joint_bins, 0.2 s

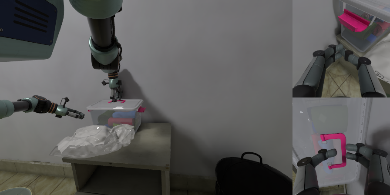R joints 55 -12 36 -9 -87 22, 678 -120 165, 8 -2 -100, 97 -22 9, 18, tips 0 -18 129, 12 17 131, -12 17 131. L joints 24 3 56 61 -57 10, 649 107 86, 48 -69 -53, -82 -57 0, 0, tips 0 5 145, 12 -3 146, -12 -5 146. Torso joints 546. Base. Camera -198 -315 388, 97 1 -23, 0 -100 -6

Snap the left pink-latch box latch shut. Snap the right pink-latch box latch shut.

128 128 128 128 128 128 37 128 128 128 128 128 128 128 128 128 128 128 128 128 128 128 0 128 128 128 128 128 128 128 128 128 128 128 128 128
